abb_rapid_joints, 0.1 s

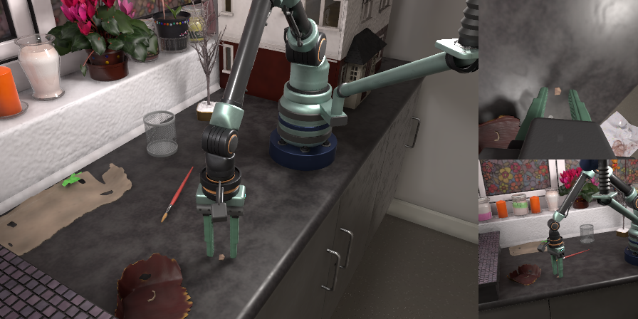R joints -50 41 101 38 158, 281 334 21, 1 1 -100, -95 30 0, 32. Camera 380 912 584, -19 -83 -53, -98 22 0
MoveAbsJ [-49.9,40.8,100.6,38.0,157.5], vmax, fine, tool0;
g_MoveTo 31.8;

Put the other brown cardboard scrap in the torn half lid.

MoveAbsJ [-49.8,41.7,100.6,37.1,157.4], vmax, fine, tool0;
